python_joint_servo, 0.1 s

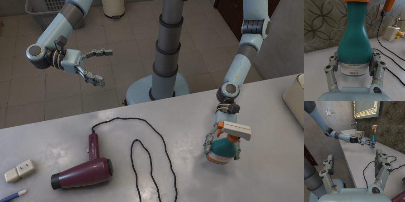R joints 54 -5 24 78 -108 77, 520 27 247, -42 91 -6, 91 41 -4, 104. L joints -6 25 87 -61 -17 -92, 537 477 109, 93 31 -18, 32 -95 -1, 79. Torso joints 542. Camera 884 395 797, -49 -26 -83, -52 86 3
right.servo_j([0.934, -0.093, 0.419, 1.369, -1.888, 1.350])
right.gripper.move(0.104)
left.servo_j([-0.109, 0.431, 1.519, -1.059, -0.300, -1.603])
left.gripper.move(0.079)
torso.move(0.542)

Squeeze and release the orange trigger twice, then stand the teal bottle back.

right.servo_j([0.932, -0.093, 0.422, 1.369, -1.889, 1.351])
left.servo_j([-0.094, 0.413, 1.475, -1.133, -0.419, -1.516])
left.gripper.move(0.076)
